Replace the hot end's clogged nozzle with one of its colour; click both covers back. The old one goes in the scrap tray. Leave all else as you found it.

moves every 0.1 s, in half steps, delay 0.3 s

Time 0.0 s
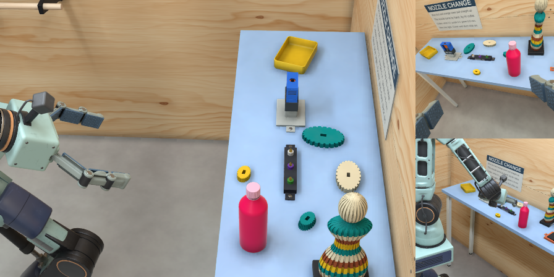C544 R455690444574558534539503408138e364587468

hold
B502503500
B506509500
B512518500
B516525500
B518527500
B516525500
B513519500
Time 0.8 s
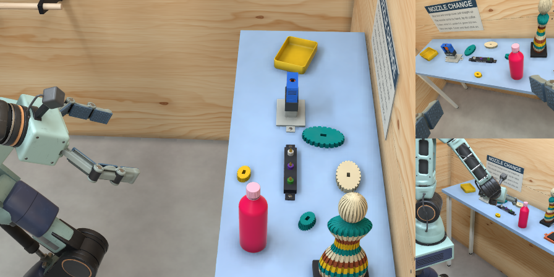C544 R461690449574558534539503408138e371587473

B508512500
hold
hold
hold
hold
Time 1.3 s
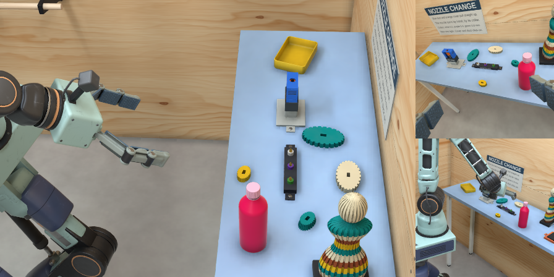C544 R470690456574558534539503408138e379587480

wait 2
R502500500
R508504501500500502500
R516506501500502504500
R524510500500504506500
R532512500497504508500
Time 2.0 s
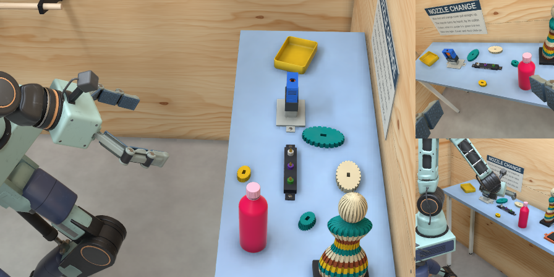C544 R470690455574558534539503408138e379587479

R540516503497506508500
R547518509497506510500
R555518514497508510500
R563520519495510510500
R566520527495512510500
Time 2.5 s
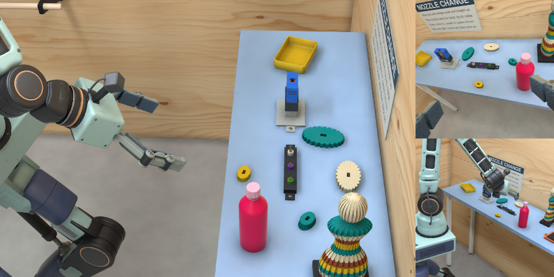C544 R480694456571564530535505406138e384587476

R572520535495512510500e540504499
R573518545495514508500
R580520560495516508500
R575518570495516508500
R567514575496516504500e546510523
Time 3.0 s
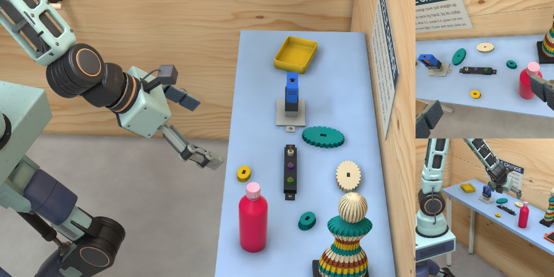C544 R498700464567571521525505403138e393588474

R560512587496516502500e544510533
R551510592496514502500e540512535
R543506595496516500500e535512539
R533506599496514498500e531512542
R523504598498514498500e527512542
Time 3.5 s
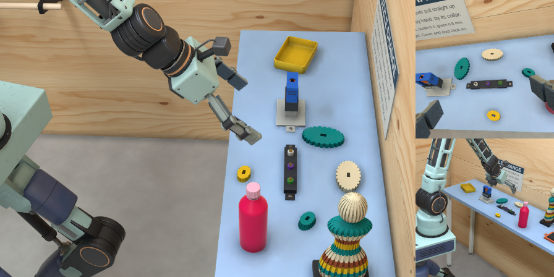C544 R516704486565575508510502401138e406591480

R515502593498512498500e523512544
R507502591498510496500e517512543
R502502582500510496500e513512541
R497502570500510496500e509510537
R494502560500506496500e506508531
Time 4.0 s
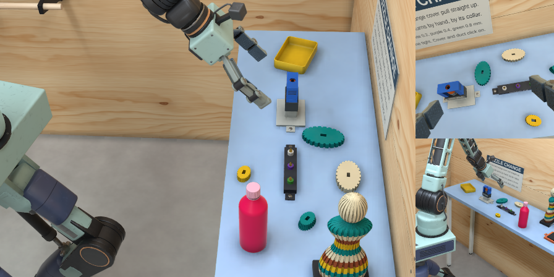C544 R521706512567574498497500400138e414595492

R492502548500504498500e502508524
R494500534500504498500
R496500522
hold
hold
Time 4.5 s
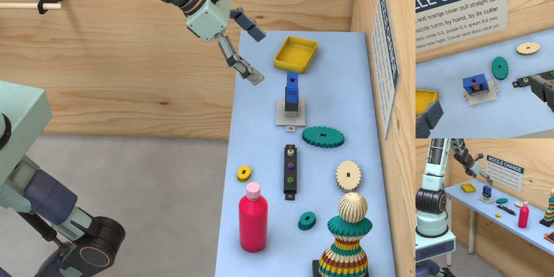C544 R520707527568573493490500400138e415597499

hold
hold
R508508501500500500494
R516520503500500500480
R526534506
R535540509500500500476
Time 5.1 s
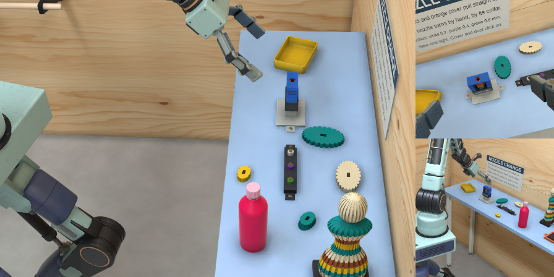C544 R520707528569573494491500400138e416598500

R540546507
R540546507500500500477
R538546507
R536542507500500498486
R530534504
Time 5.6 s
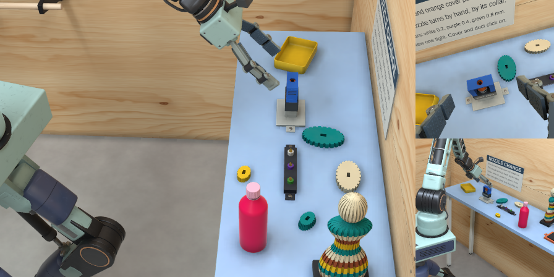C544 R529717529568573493490500400101e427606506

R520524505
R510512503
hold
hold
R500500500
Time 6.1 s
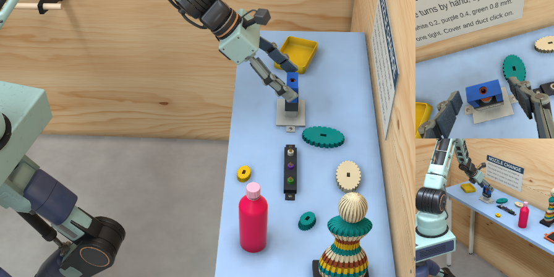C544 R536727531568573493490500400083e434613509

R500500500500500500484
R502502500
R502504500500498500460
R502504500500498500460
R500500498500500500460
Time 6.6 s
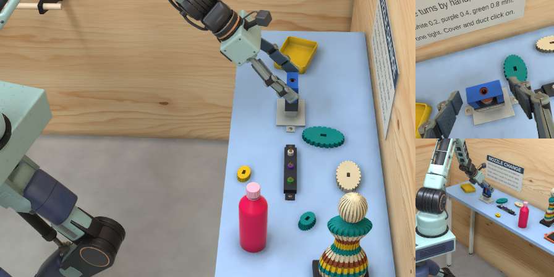C544 R537727531569572493490500400075e434613509

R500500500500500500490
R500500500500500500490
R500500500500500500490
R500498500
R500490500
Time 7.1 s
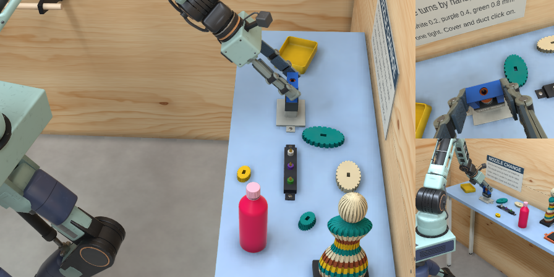C544 R537727531569572494491500400054e434613509

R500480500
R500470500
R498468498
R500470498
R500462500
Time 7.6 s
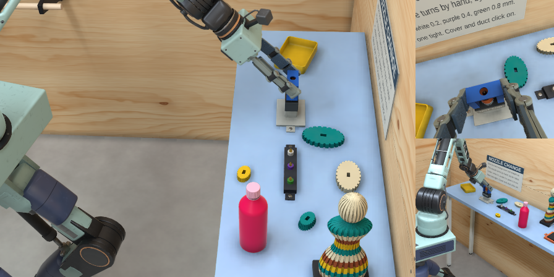C544 R537724531569572494491500400054e433611508

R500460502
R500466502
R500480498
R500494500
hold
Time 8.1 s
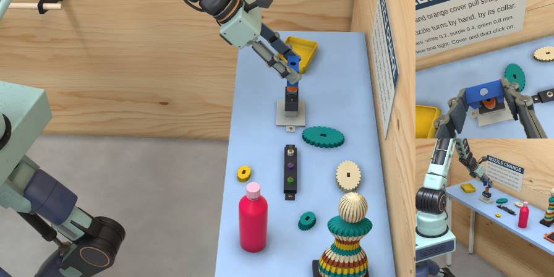C544 R537714531569572494491500400054e430607504

hold
R486500499
R468502500
R446508500498500502500
R434524497
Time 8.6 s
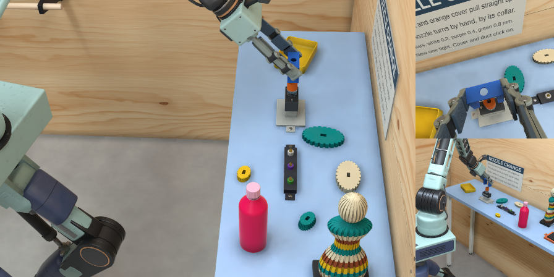C544 R536714531569573494491500400054e429606503

R442554498498502502500
R458580499
R478592500
R492586499
R500570498
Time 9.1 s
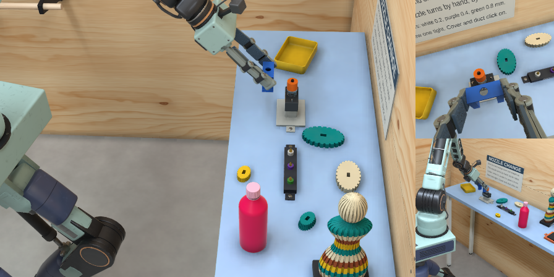C544 R522724530568573492490498400054e426606508

R500548500
R500530500
R500522502e509512509
R500512500e504506506
Re502502502
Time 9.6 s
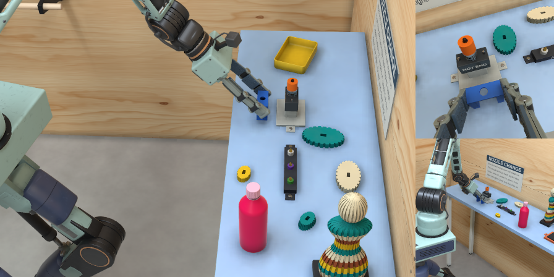C544 R521741530568573492490498401054e435615512

hold
hold
R498502500500500500519
R498498500
R494484500
R490464501498500500508
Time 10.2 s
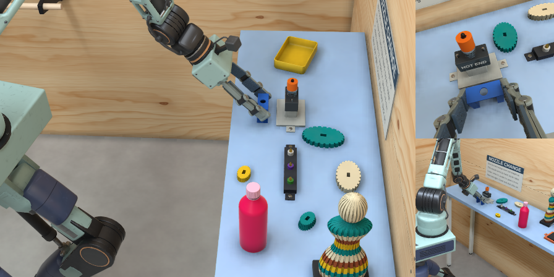C544 R521742530568573492490499401054e435615513

R490438503
R496418504500500500483
R520414501502500500500
R544422503502500500484
R546442503
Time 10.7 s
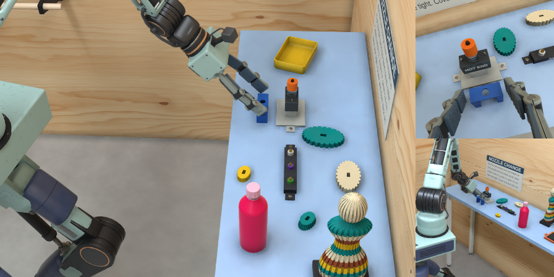C544 R519732531568573492490498401068e427607510

R530462502
R514482501
hold
hold
hold
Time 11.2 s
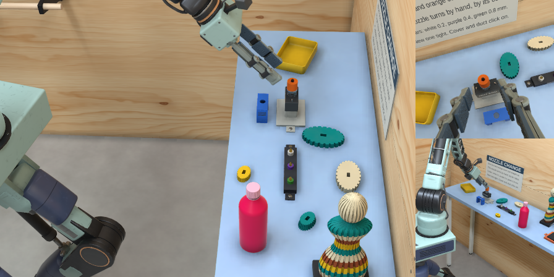C544 R527716531568573493490500400048e424604506

R510510499500500500496
R520520497500498500491
R528530496
R532536496500500500495
R530532500
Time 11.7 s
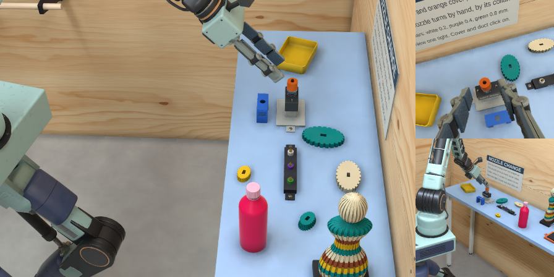C544 R529717531568573493490500400045e426605506

R522524500
R512510499
R504504500
hold
R500500500500500500465
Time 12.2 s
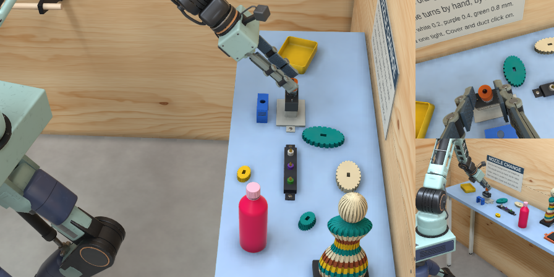C544 R536725531568573493491500400035e433611509

hold
hold
hold
hold
hold
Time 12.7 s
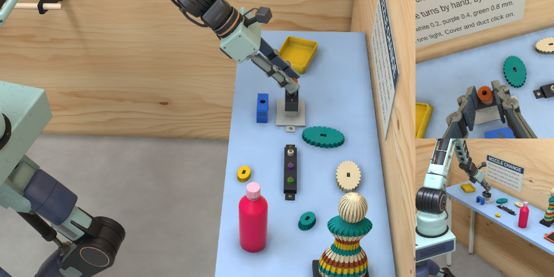C544 R536725531568573493491500400023e433611509

hold
hold
R500496500
R500488500
R500478500
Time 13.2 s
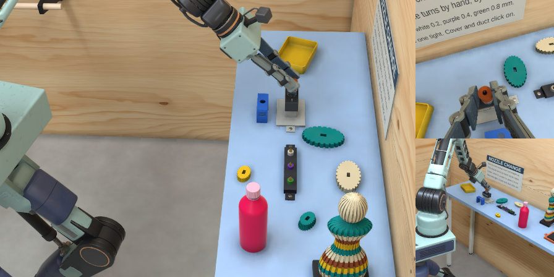C544 R536725531568573493491500400022e433611509

R500466500
R498454500
R496450500
R500478500
R500488502
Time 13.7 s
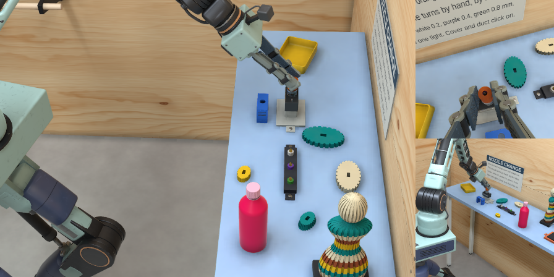C544 R536719531569572493491500400022e431609506

R498494500
hold
hold
R493500512
R486500527500500498500
R472500548498500498500
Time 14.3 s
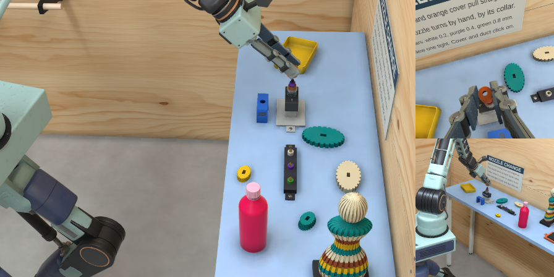C544 R536716531568573493491500400022e430607505

R463504563e483502535
R459514573498500498500
R458528575498500498500
R468554558
R481578535
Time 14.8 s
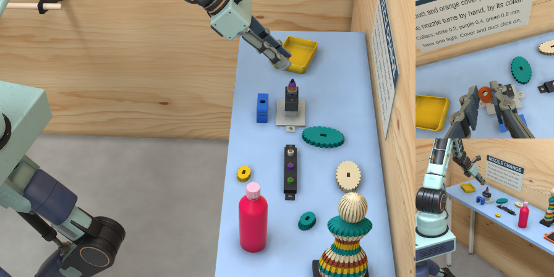C544 R530716542569572493491499400022e427608512

R493590516
R498584506
R500564500
R500546498
R498530500
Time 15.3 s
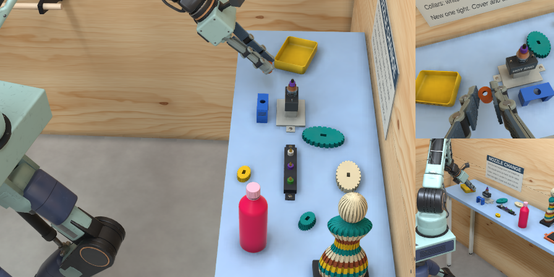C544 R524734553569571492490498400022e432619524

R500520500
R500512500
hold
hold
R500504498500500500519
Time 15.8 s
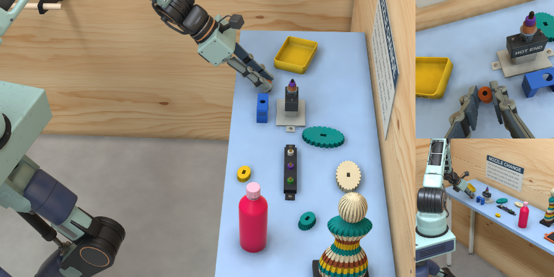C544 R524744553570571492491498400022e434624527

R500500498
R498484500500498498500
R496464500504496498500
R498442494512492503500
R501430488520488507500
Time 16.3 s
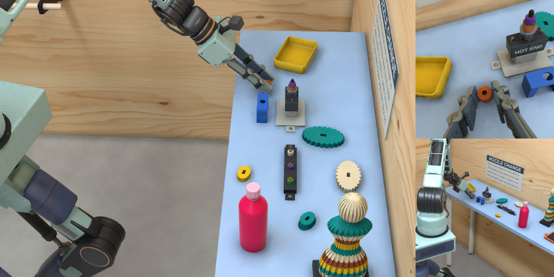C544 R524744553570571493491499400038e433623526

R507436482523484514500
R513456481523482518500e488462447
R516474479519484519500e476482498
R513474485515486515500e467496534
R517468491515486513500e478502530
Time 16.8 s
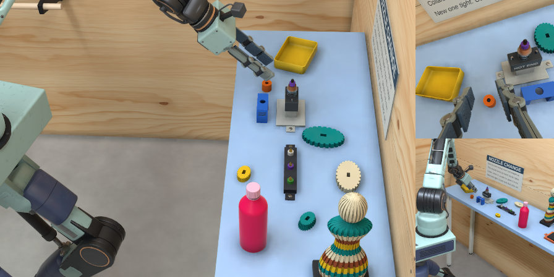C544 R524729550565575511501513401041e429610512

R515470481513484519500
R520468477510480523500
R518472475502476524500
R518478473496476526496
R518486473490476525500
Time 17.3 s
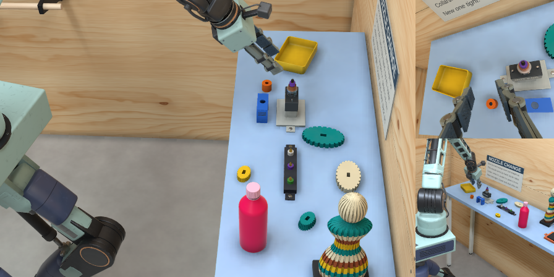C544 R529720546549581531512528405041e426610517

R516494473484478523494
R516500475480480521500
R516502477478480520497
R514504477475482518500
R512504479471482516500
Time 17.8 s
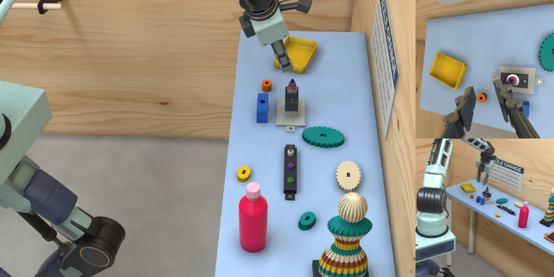C544 R533716538522592531527525407034e438620517

R511504481471484512500
R511504483473486510497
R509502487479490509500
R507502492486494505500
R502502494
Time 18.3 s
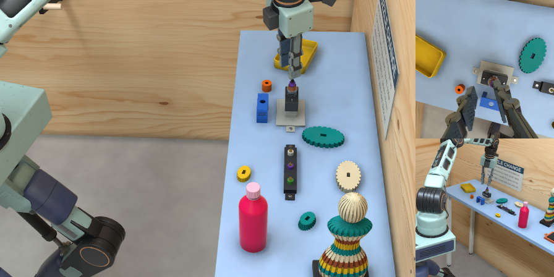C544 R537717532504600509539507408029e448636519

R500500498498498500500
hold
hold
R500514502500500500496
R500526502500500500493
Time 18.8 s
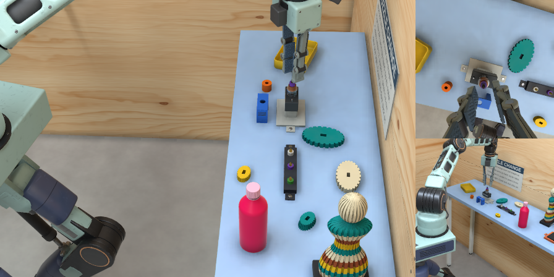C544 R538717530500600499544499410027e451640519

R502534504
R500530502502502500500
R500518502
hold
hold
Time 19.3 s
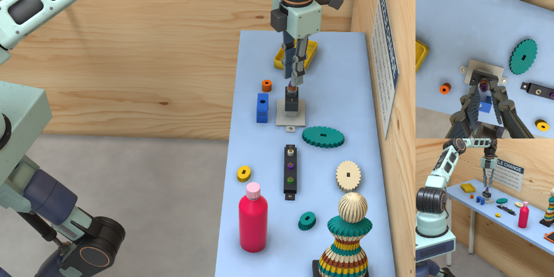C544 R538723531500600499543499410020e451642520

R500500500500500500480
hold
hold
hold
hold
